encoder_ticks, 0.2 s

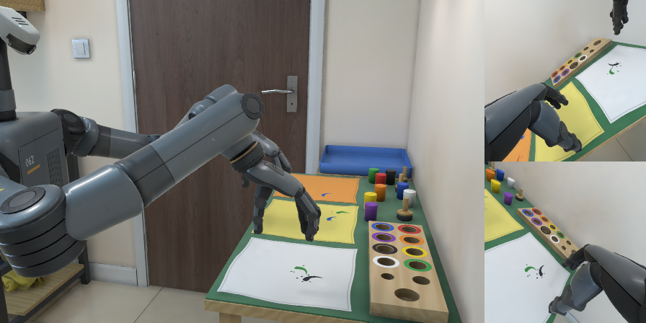R joints 68 63 -44 94 -119 84 -132, 624 -167 887, 0 0 -100, 99 -11 0, 74, tips 17 4 125, 28 92 127, 6 98 124, -17 97 121. L joints 52 47 -31 113 52 -91 40, 607 122 881, -1 0 -100, -96 27 1, 72, tips 17 -5 126, 28 -92 126, 6 -96 125, -17 -97 121. Torso joints 444. Base. Camera 539 -932 1220, 2 97 -26, 100 -2 -1
2826,2764,1547,3121,700,3006,541,74,17,4,125,28,92,127,6,98,124,-17,97,121,2637,2585,1690,3336,2637,1013,2507,72,17,-5,126,28,-92,126,6,-96,125,-17,-97,121,444,0,0,2048

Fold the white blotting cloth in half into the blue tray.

2816,2765,1542,3118,690,2997,549,81,16,-2,123,28,97,124,6,95,124,-17,96,121,2685,2524,1635,3267,2609,1042,2496,82,17,2,124,29,-97,125,6,-95,125,-17,-94,121,444,0,0,2048
